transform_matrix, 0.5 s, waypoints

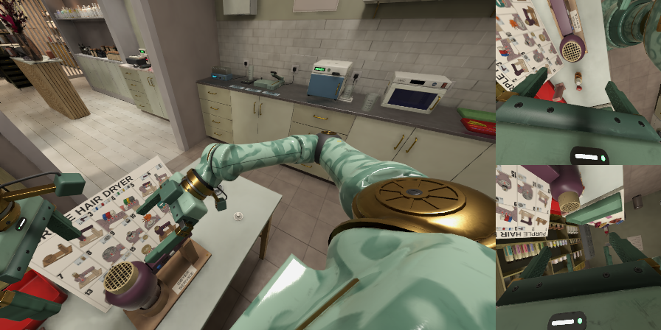R 372 -28 353, 14 87 -48, -99 16 0, 110. L 381 93 383, -1 0 -100, -96 28 1, 110. Base. Head -43 40. Camera 106 -59 676, 56 -52 -65, -69 -73 0
right matrix: -0.080 -0.987 0.139 0.372 -0.468 0.160 0.869 -0.028 -0.880 0.005 -0.475 0.353; gripper: 0.110
left matrix: -0.282 -0.959 -0.007 0.381 -0.959 0.282 -0.002 0.093 0.004 0.006 -1.000 0.383; gripper: 0.110
base: 0.000 0.000 0.000
head: -0.756 0.701

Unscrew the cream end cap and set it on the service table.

right matrix: -0.080 -0.987 0.139 0.371 -0.469 0.160 0.869 -0.028 -0.880 0.004 -0.476 0.354
left matrix: -0.282 -0.959 -0.006 0.380 -0.959 0.282 -0.003 0.093 0.004 0.004 -1.000 0.384
base: 0.009 0.000 -0.066
